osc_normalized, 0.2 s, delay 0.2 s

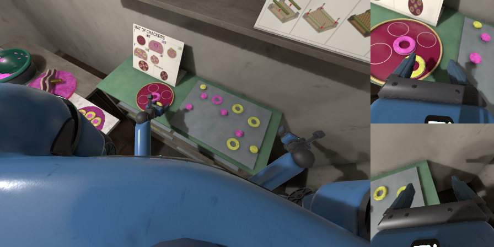R 443 -460 159, 73 -34 -59, -43 -90 0, 94. L 495 282 75, 81 -5 -59, -6 -100 0, 80. Camera 89 15 772, 41 11 -91, 25 -97 0

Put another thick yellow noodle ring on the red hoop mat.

[0.000, 0.000, 0.000, 0.000, 0.000, 0.000, -1.00, -0.089, -0.344, 0.000, -0.006, -0.002, -0.222, -0.71]
